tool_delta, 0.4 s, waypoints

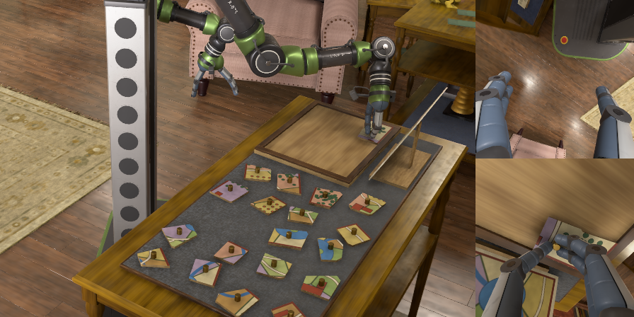R 460 989 1816, 0 100 0, -3 0 100, 4, tips 0 -12 145, 12 9 146, -12 9 146. L -15 1087 2224, 16 99 -1, -99 16 3, 126, tips 0 75 145, 12 -74 147, -12 -74 147. Base. Camera 1826, 3 52 85, 100 -6 0

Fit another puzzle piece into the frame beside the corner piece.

R499501501500500500512t500495500i500507500m500506501 L500500500 B500500500
